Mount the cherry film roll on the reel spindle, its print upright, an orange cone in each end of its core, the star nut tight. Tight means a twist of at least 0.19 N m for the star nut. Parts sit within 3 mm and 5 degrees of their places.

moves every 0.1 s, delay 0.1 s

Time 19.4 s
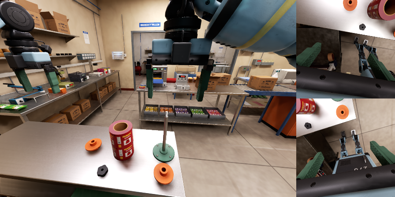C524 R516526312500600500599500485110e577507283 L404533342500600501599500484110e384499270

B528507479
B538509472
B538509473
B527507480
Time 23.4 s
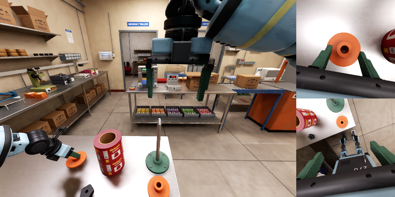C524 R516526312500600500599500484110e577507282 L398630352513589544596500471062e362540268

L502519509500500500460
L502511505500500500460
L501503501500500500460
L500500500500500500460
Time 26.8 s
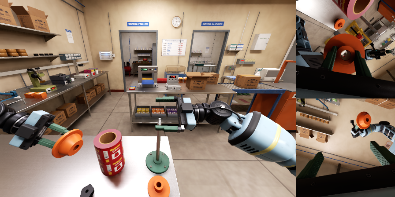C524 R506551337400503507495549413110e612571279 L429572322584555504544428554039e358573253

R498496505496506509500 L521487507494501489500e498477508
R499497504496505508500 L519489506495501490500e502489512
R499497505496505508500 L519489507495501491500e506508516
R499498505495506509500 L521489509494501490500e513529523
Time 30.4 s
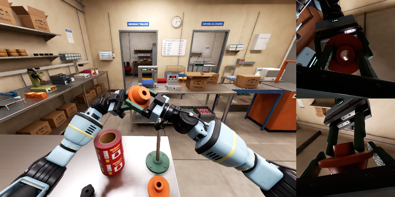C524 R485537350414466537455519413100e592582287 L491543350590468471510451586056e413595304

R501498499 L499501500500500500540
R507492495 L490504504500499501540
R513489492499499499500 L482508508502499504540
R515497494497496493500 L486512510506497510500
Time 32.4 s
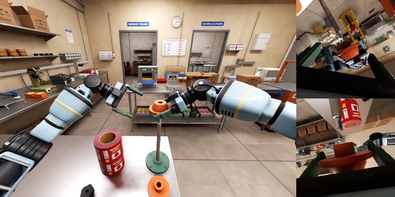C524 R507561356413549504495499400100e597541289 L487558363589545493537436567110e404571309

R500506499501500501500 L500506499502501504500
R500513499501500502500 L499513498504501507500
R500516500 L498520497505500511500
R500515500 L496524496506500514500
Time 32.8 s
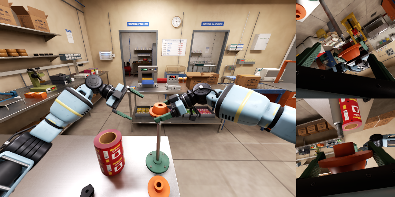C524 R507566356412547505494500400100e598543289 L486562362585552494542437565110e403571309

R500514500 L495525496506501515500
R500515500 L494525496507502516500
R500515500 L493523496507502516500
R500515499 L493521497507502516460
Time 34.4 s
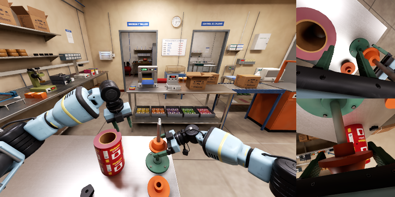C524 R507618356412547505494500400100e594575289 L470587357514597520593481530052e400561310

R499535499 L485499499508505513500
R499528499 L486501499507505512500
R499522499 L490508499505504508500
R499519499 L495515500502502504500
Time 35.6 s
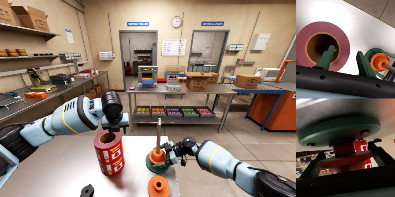C524 R507638357412547505494500400100e585587287 L461597357493594533598500520052e397563308

L499521500
R499501499500500500514 L500518500500500500460
L500510500500500500460
L500503500500500500460
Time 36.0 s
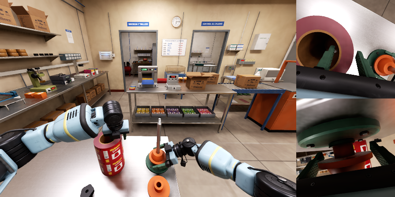C524 R506639356412547505494500400110e585587287 L461606357493594533598500520042e396567307

L501499501500500500465
L501499501
hold
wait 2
R512494500 L501486502
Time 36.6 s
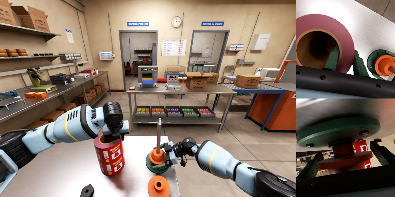C524 R506639356412547505494500400110e586587287 L461606357493594533598500521030e397568307

R526487500 L502473502501502500500
R539478499 L504461502502504501500e504479505
R544475495502498498500 L506456499501506503500
R537478492507492493500 L510463501500511503500
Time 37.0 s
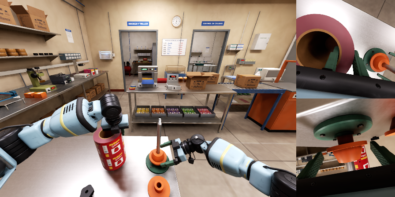C524 R519632356412547506494501400110e594584285 L462596357496594534599498516030e396564307

R525482491513486488500 L514473504501517503500
R516486491516483485500 L514480505501519503500
R511486490517482484500 L515477504501519503500
R509487488517481484500 L517472502501520504500
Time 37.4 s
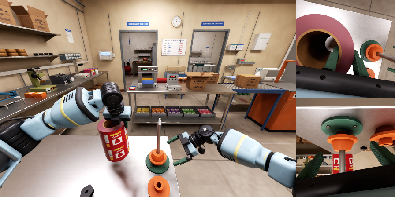C524 R529624352422563500517520404110e604574284 L468586359505594534600498491030e400559309

R508489487516481484500e506472502 L519470500502520505500
R506490487516482484500e506472501 L520467500502519504500
R504491486516482484460e505474499 L520464499502519503500
R501491483516482484460 L521456496503519503500
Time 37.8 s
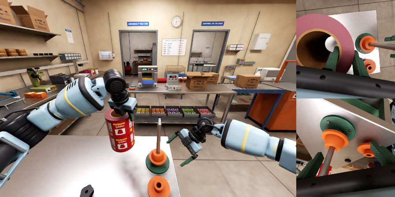C524 R532619347440580499549535420110e607562284 L476574360513594532592501461030e405553312

R498492481516481484460 L523451493503519504500
R496494479516481484466 L524447491503516503500e520466502
R494495478515482484500 L523445489503513502500e518460498
R491495476515481484500 L520444487503511503500e517457494
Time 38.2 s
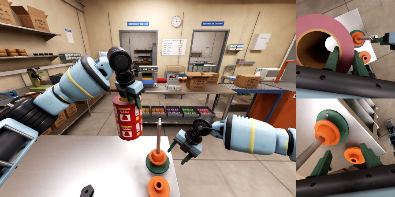C524 R532616340458591505574537444067e608551284 L486557358519594529580502440030e415542314

R487496475515481484500 L518444486504508503500e517454490
R484499472515481485500 L519445485504507503500e517454486
R481499469516480485500 L522447484504507502500e522459486
R477501467515480485500 L531460484504511502500e529472490
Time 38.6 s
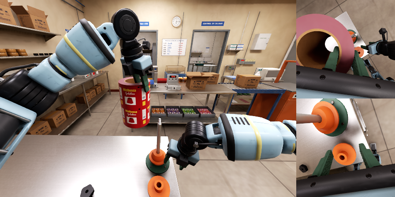C524 R525615328479596521595524481062e605541285 L496532352522594526569503428030e424524311

R474503467515481485500 L538474486504516503500e533483494
R474511471513482487500 L539486489503518503500e532491496
R477518479511485490500 L535493492503517502500e528496496
R484519493507491494500 L527493493503514501500e521496494
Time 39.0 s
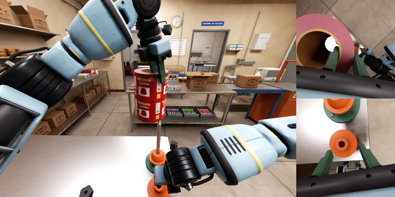C524 R514618313491592537599505513062e591534289 L512524346527594521550505414030e438515308

R492520501503497497500 L518494495503509502500e515496494
R497514502 L509497498503504502500e507498497
R500505501 Le499499499
hold
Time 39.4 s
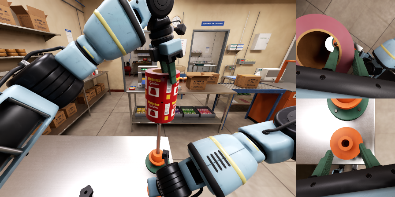C524 R511624313493591541598500518062e583538293 L519524344529594517539505408030e446515307

hold
hold
L499496499504500501500
R500500499
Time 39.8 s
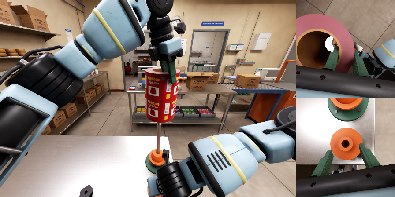C524 R511624313493591541598500518062e583538293 L519523344529594518539506408030e446514308

hold
R500499498 L499494499
hold
R500500499
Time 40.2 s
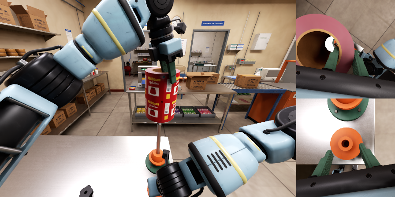C524 R511624313493591541598500518062e583538293 L519523344529594519539506408030e445514307

hold
R500504501
R499510505
R499516507
R499519509
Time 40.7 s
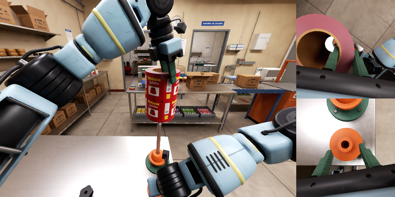C524 R511626314493591541598500518062e583540293 L519523344529594519539506408030e445514307

R499518508
R498516506500499500500
R499510504500499500460
R500504501500500500460
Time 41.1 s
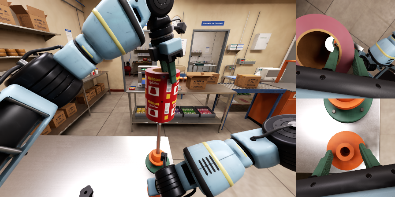C524 R510634318493591541598500518062e581546295 L519523344529594519539506408030e445514307

R500500500500500500460
R500500499500500500461
hold
hold
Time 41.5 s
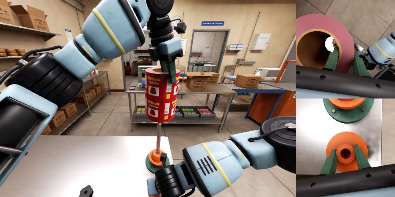C524 R510635319492591541598500518038e581546295 L519523344529594519539506408030e445514307

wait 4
L499494498
hold
hold
L498494499
hold
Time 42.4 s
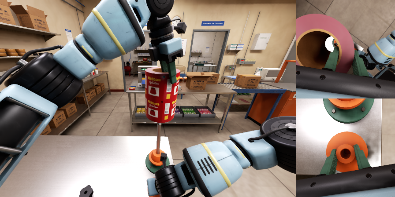C524 R510635319492591541598500518038e581546295 L519523344529594519539506408030e445514307

R500498499 L499495499
R500487499 L499499500501500501500
R502473500501501500500 L499506501499500501500
R508463502 L499514500499500501500
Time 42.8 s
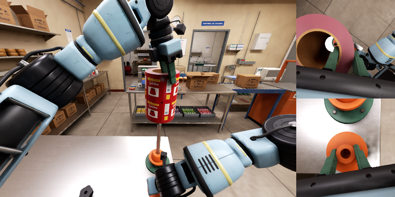C524 R510633318493591540598500519038e581545294 L519524344529594518539505408030e445515308

R515458504500502501500 L500521500
R525457507499502502500 L499525500
R533460509499502502500 L499528500
R536461509499502502500 L499534499
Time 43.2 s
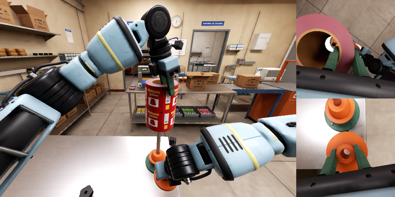C524 R519614321492591540599502516038e591533289 L519537345529594515539502408030e442522311

R537461509 L500539499
R536461508 L499542500
R535460507500498500500 L499543499
R532460504500495500500 L498544499
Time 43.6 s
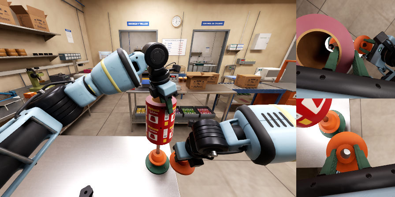C524 R535597325491591540599503515038e607525278 L519557345529594515539502408030e437534315

R528463500501492499500 L499544499
R519473497502492497500 L499542500
R510483496502493497500 L499539500
R503493497501495498500 L498531500
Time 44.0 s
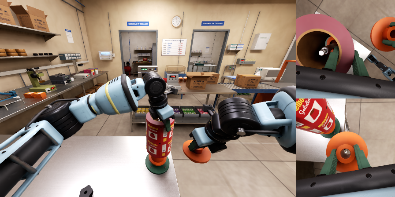C524 R546583326489591540597501526038e618522266 L519579345529595514539502408030e432547317

L498523500503500501500
L500517499
R500499499 L500513499
R500499499 L500505500
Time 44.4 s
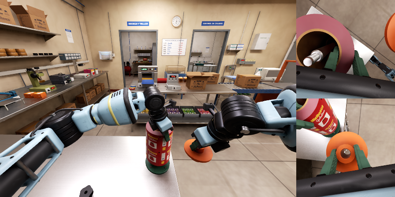C524 R546582325488591540596499529038e619522265 L519591345529595513539501408030e431555318

hold
hold
L499495499503500501500
hold
hold
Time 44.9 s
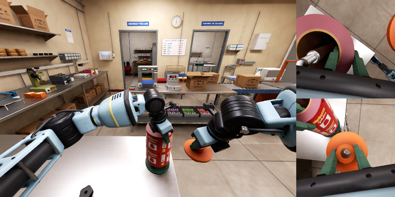C524 R546583325488591540596500529038e619522265 L519592344529595514539502408030e431556318

hold
L499495499
L499495499503500501500
hold
hold
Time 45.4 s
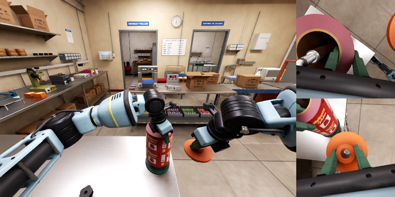C524 R546583325488591540596499529038e619522265 L519592344529595514539502408030e431556317

L499495499503500501514
L500500500500500500508
L500502502
hold
L500501501
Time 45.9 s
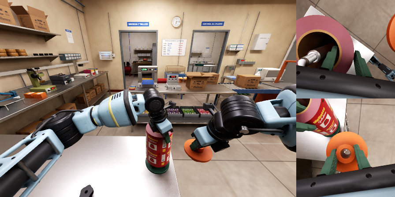C524 R546583326488591540596499529038e619522266 L519592345529595514539501408038e431556318

R502493505501501500500 L499492499
R506485512502503500500 L496480497
R511475521504504499500 L488472495500501500500
R515467530505506498500 L478473491500502502500
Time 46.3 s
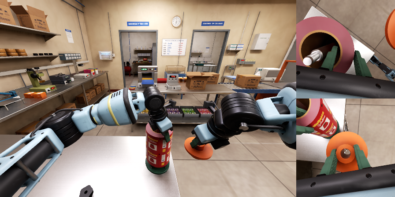C524 R547580328489590541596499527038e619521265 L519588345529595514539502408038e431554318

R515461537506507498500 L465488487500504504500
R513457541506507498500e485486506 L452512483500506506500
R507455543506507498500e478483510 L445528481500507506500
R496455543506506498500e470484516 L444531481500507506532
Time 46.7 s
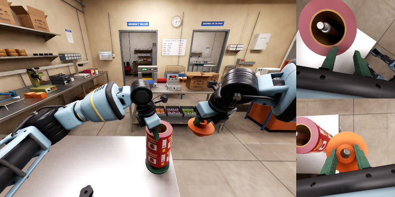C524 R554564344496587549598495517038e615517267 L504585339524596513533504406038e418553316

R478465536e463487521 L442539481498507508500
R502507495499499500500e506502496 L501500502500500500494
Re524506485
hold
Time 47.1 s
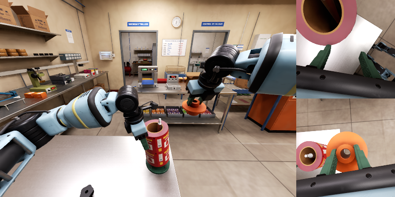C524 R549551357500585553599493512038e607513272 L495587336523596514529507405067e410554314

hold
R497498499 L498498500
hold
hold
